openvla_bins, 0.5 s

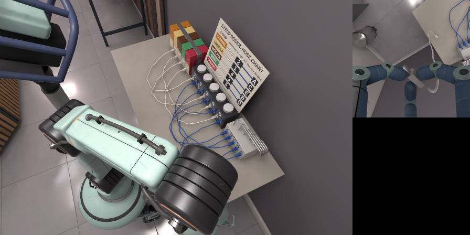R 55 216 437, 13 54 83, 67 -67 33, 16, tips 0 -16 132, 15 9 132, -13 6 131. Base. Camera 1086, -1 -49 -87

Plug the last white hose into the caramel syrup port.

128 128 128 128 128 128 1 128 128 128 128 128 128 128 128 128 128 128 128
